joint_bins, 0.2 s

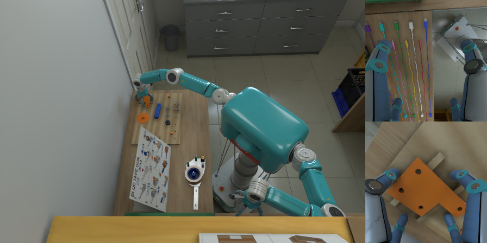R joints 56 90 -108 39 144 -64 -100, 283 -805 23, -1 0 -100, 69 72 0, 100, tips 0 -59 123, 55 0 123, 0 55 123, -55 0 123. L joints 100 70 -65 112 -65 101 -23, 390 234 305, 0 0 -100, 0 -100 0, 126, tips 0 73 123, 73 0 123, 0 -73 123, -73 0 123. Torso joints 404. Camera 773 310 1476, -33 -44 -83, -75 66 -5

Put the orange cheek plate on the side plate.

128 128 128 128 128 128 128 187 128 130 128 126 128 128 128 126 128 130 128 128 128 128 128 128 128 128 128 255 128 128 128 128 128 128 128 128 128 128 128 128 128
